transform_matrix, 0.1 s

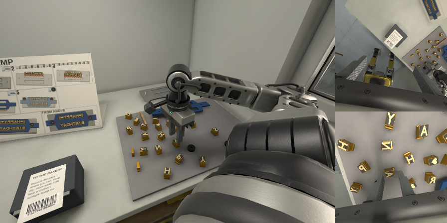R 283 -390 915, 1 0 -100, 93 -37 1, 33. L 402 -42 1276, 0 0 -100, 0 -100 0, 110. Base. Head -55 35. Camera 91 -72 1277, 47 -67 -58, -82 -58 0
right matrix: 0.370 0.929 0.009 0.283 0.929 -0.370 0.001 -0.390 0.004 0.008 -1.000 0.915; gripper: 0.033
left matrix: 1.000 0.000 0.000 0.402 0.000 -1.000 -0.001 -0.042 0.000 0.001 -1.000 1.276; gripper: 0.110
base: 0.000 0.000 0.000
head: -0.953 0.615

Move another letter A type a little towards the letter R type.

right matrix: 0.388 0.921 0.001 0.280 0.921 -0.388 -0.003 -0.389 -0.003 0.002 -1.000 0.914
